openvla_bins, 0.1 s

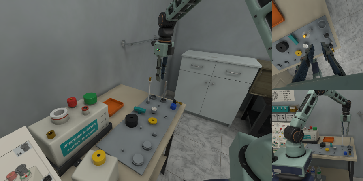R 138 -80 740, -2 88 47, 67 -34 67, 28. Base. Camera 1232, 3 -88 -47

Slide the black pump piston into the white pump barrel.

138 125 135 128 127 128 51 128 128 128
